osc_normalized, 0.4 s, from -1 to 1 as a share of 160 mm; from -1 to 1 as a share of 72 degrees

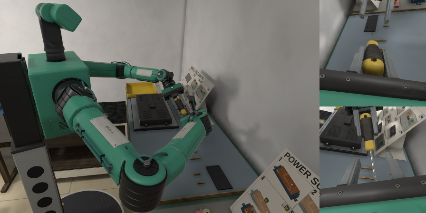R 550 -288 213, 40 86 -33, 88 -27 38, 50. L 575 -183 207, -5 -87 -49, -90 25 -35, 32. Base. Camera -5 -965 684, 45 77 -45, 87 -49 3

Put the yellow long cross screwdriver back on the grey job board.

[0.000, 0.000, 0.000, 0.000, 0.000, 0.000, 0.09, 0.031, -0.047, -0.014, -0.037, -0.015, -0.031, 1.00, 0.000, 0.000, 0.000]
